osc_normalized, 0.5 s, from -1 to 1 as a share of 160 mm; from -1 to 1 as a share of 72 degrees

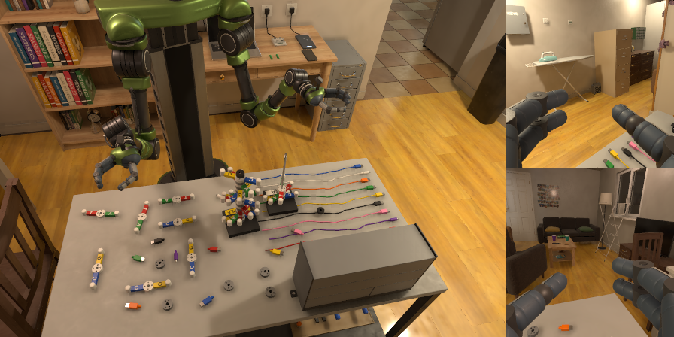R 570 -438 1097, 81 -58 -3, -57 -81 14, 44, tips 0 -31 145, 12 30 146, -12 30 146. L 571 435 1100, 81 58 -2, 57 -81 -14, 43, tips 0 31 145, 12 -30 146, -12 -30 146. Base. Camera 1332 -402 1837, -60 35 -72, 48 88 2

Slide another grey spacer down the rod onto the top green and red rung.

[-0.001, 0.002, 0.002, 0.000, 0.000, 0.000, 0.30, 0.000, 0.000, 0.000, 0.000, 0.000, 0.000, 0.000, 0.000, 0.000, -0.001, 0.002, 0.000, 0.000, 0.000, 0.000, 0.31, 0.000, 0.000, 0.000, 0.000, 0.000, 0.000, 0.000, 0.000, 0.000, 0.022, -0.250, 0.039]
